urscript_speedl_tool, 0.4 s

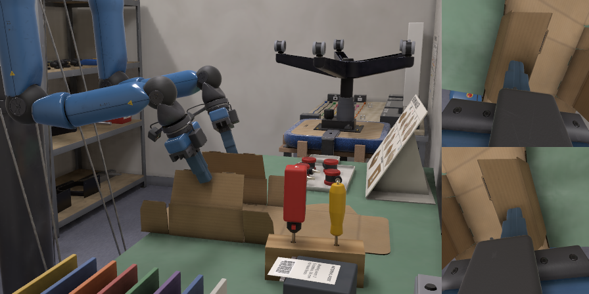R -41 334 1189, 43 90 11, -39 29 -87, 0. L 31 334 1432, 30 90 -32, -14 -29 -95, 0. Base. Camera 486, 0 22 98, 100 0 0

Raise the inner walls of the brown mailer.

speedl(in_tool([-0.014, -0.055, 0.022, -0.07, 0.01, -0.14]), a=5) # right
rq_move(254) # right
speedl(in_tool([-0.017, 0.055, 0.022, 0.09, -0.01, 0.12]), a=5) # left
rq_move(255) # left
set_base([0.000, 0.000, 0.000])
